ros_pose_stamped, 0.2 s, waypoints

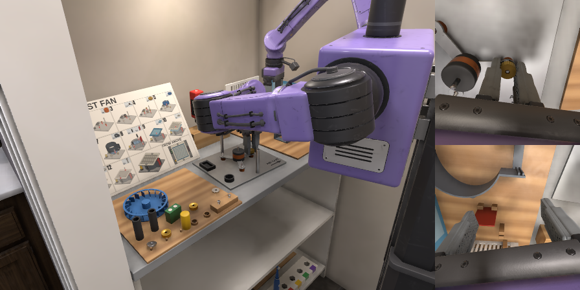R 432 -362 172, 0 0 -100, 0 100 0, 94. L 418 -143 38, 0 0 -100, -52 -86 -1, 22. Base. Camera -16 702 522, 51 -74 -44, -84 -55 -5
right_pose: {position: {x: 0.4323, y: -0.3622, z: 0.1716}, orientation: {x: 0.001, y: 1.000, z: 0.000, w: 0.002}}
right_gripper: {position: 0.0940}
left_pose: {position: {x: 0.4180, y: -0.1435, z: 0.0383}, orientation: {x: -0.964, y: 0.267, z: -0.001, w: 0.002}}
left_gripper: {position: 0.0223}
base: {forward: 0.0000, left: 0.0000, turn_left: 0.000}

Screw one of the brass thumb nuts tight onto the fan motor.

right_pose: {position: {x: 0.4319, y: -0.3625, z: 0.1715}, orientation: {x: 0.001, y: 1.000, z: 0.001, w: 0.003}}
left_pose: {position: {x: 0.4177, y: -0.1433, z: 0.0392}, orientation: {x: -0.829, y: 0.559, z: -0.002, w: 0.002}}
left_gripper: {position: 0.0002}
base: {forward: 0.0000, left: 0.0000, turn_left: 0.001}
